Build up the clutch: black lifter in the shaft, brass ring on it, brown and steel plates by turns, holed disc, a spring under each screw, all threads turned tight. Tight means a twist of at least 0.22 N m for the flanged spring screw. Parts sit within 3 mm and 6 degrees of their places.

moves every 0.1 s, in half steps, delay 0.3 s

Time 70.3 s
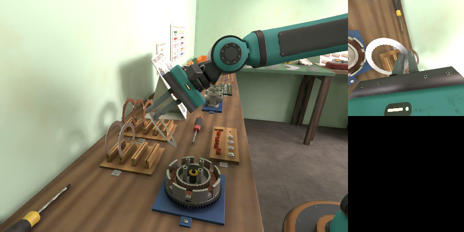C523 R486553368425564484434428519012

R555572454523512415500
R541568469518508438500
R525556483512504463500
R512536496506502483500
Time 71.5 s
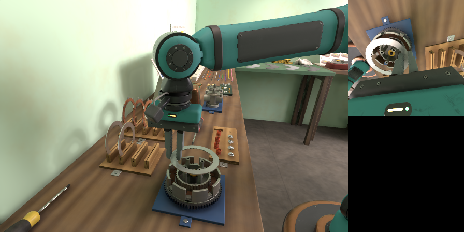C523 R501572353500600500403500522012

R503528502
R503516502
hold
R503498499
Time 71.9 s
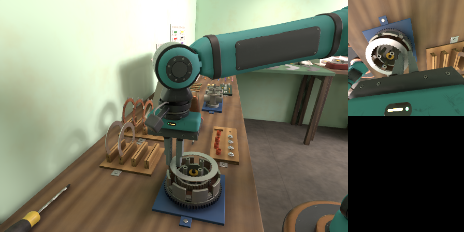C523 R501578353500600500403500522012

hold
hold
R502498501499500502512
hold
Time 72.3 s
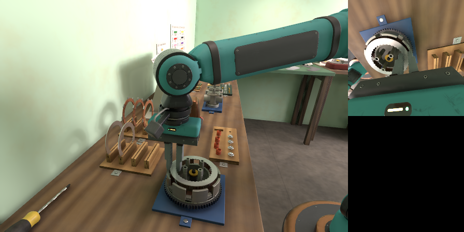C523 R501580353500600500403500522012

hold
R503496502500500500500
hold
hold
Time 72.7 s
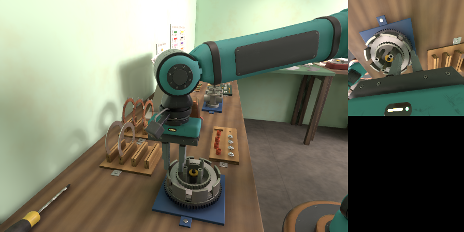C523 R501580353500600500403500522024

hold
hold
hold
hold
